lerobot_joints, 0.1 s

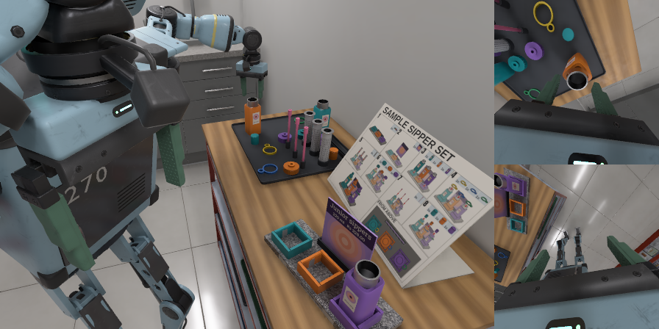R joints 131 37 -73 101 -63 115 -107, 395 -174 458, 0 0 -100, 0 -100 0, 110. L joints 91 134 -91 97 100 -76 -127, 50 722 179, 2 0 -100, -100 -3 -2, 60. Torso joints 478. Base. Camera 598 -313 658, -40 71 -57, 88 47 -2
{"right_j1.pos": 130.8, "right_j2.pos": 36.6, "right_j3.pos": -73.3, "right_j4.pos": 100.7, "right_j5.pos": -62.8, "right_j6.pos": 115.1, "right_j7.pos": -106.8, "right_grip.pos": 100, "left_j1.pos": 90.9, "left_j2.pos": 134.3, "left_j3.pos": -91.4, "left_j4.pos": 96.5, "left_j5.pos": 100.4, "left_j6.pos": -75.6, "left_j7.pos": -127.4, "left_grip.pos": 54, "t1.pos": 477.8, "forward.pos": 0.0, "left.pos": 0.0, "turn_left.pos": 0.0}

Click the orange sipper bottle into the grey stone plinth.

{"right_j1.pos": 130.8, "right_j2.pos": 36.6, "right_j3.pos": -73.3, "right_j4.pos": 100.7, "right_j5.pos": -62.8, "right_j6.pos": 115.2, "right_j7.pos": -106.8, "right_grip.pos": 100, "left_j1.pos": 90.9, "left_j2.pos": 134.2, "left_j3.pos": -91.5, "left_j4.pos": 95.9, "left_j5.pos": 100.3, "left_j6.pos": -75.6, "left_j7.pos": -127.9, "left_grip.pos": 54, "t1.pos": 477.8, "forward.pos": -0.1, "left.pos": 0.0, "turn_left.pos": 0.0}
